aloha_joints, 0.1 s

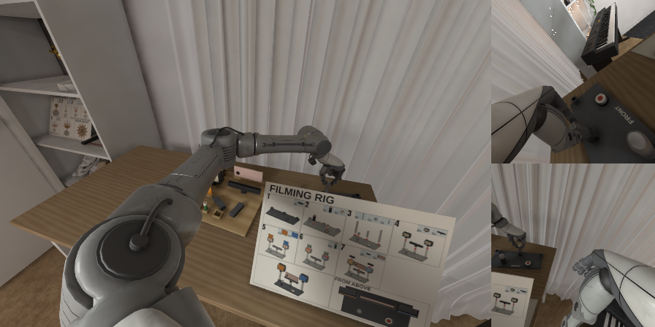R joints 69 57 -33 93 -101 83 -141, 649 -147 321, -10 28 -95, 98 21 -4, 104, tips 9 -10 133, 25 112 135, 7 113 135, -11 113 131. L joints 68 55 -65 79 91 -48 -21, 798 273 90, 10 5 -99, -62 79 -3, 4, tips 16 -36 134, 17 -65 135, 7 -48 68, -11 -47 60. Torso joints 668. Base. Head 46 33. Camera 124 70 587, 58 61 -55, 72 -69 0
[1.182, 0.963, -1.136, 1.372, 1.586, -0.834, -0.360, 0.04, 0.016, -0.036, 0.134, 0.017, -0.065, 0.135, 0.007, -0.048, 0.068, -0.011, -0.047, 0.060, 1.209, 1.001, -0.580, 1.631, -1.755, 1.441, -2.454, 1.00, 0.009, -0.010, 0.133, 0.025, 0.112, 0.135, 0.007, 0.113, 0.135, -0.011, 0.113, 0.131, 0.668, 0.000, 0.000, 0.000, 0.809, 0.572]

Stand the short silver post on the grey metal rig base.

[1.197, 1.001, -1.123, 1.405, 1.594, -0.864, -0.336, 0.09, 0.016, -0.032, 0.134, 0.017, -0.070, 0.135, 0.007, -0.048, 0.069, -0.011, -0.046, 0.062, 1.210, 1.001, -0.580, 1.631, -1.755, 1.441, -2.453, 1.00, 0.009, -0.010, 0.133, 0.025, 0.112, 0.135, 0.007, 0.113, 0.135, -0.011, 0.113, 0.131, 0.669, 0.000, 0.000, 0.000, 0.809, 0.572]
